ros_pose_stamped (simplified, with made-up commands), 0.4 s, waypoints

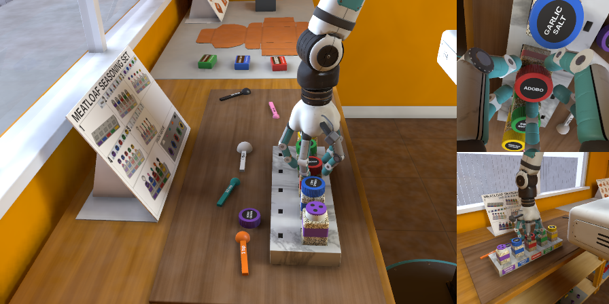R 454 112 122, 0 -1 -100, 77 -64 1, 54, tips 0 -35 147, 34 -11 147, 21 28 146, -21 27 146, -34 -11 147. Base. Camera 539 927 660, 10 -84 -53, -100 -9 -4
pose: {position: {x: 0.4544, y: 0.1118, z: 0.1217}, orientation: {x: 0.907, y: 0.422, z: -0.001, w: 0.005}}
gripper: {position: 0.0536}
thumb: {thumb_x: 0.0000, thumb_y: -0.0353, thumb_z: 0.1467}
index: {index_x: 0.0338, index_y: -0.0111, index_z: 0.1466}
middle: {middle_x: 0.0212, middle_y: 0.0282, middle_z: 0.1462}
ring: {ring_x: -0.0209, ring_y: 0.0267, ring_z: 0.1463}
little: {little_x: -0.0338, little_y: -0.0111, little_z: 0.1468}
base: {forward: 0.0000, left: 0.0000, turn_left: 0.000}

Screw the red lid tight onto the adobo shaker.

pose: {position: {x: 0.4552, y: 0.1108, z: 0.1204}, orientation: {x: 0.659, y: 0.752, z: 0.002, w: 0.000}}
gripper: {position: 0.0557}
thumb: {thumb_x: 0.0000, thumb_y: -0.0351, thumb_z: 0.1468}
index: {index_x: 0.0341, index_y: -0.0111, index_z: 0.1467}
middle: {middle_x: 0.0212, middle_y: 0.0292, middle_z: 0.1462}
ring: {ring_x: -0.0210, ring_y: 0.0294, ring_z: 0.1467}
little: {little_x: -0.0336, little_y: -0.0110, little_z: 0.1469}
base: {forward: -0.0001, left: 0.0000, turn_left: -0.001}
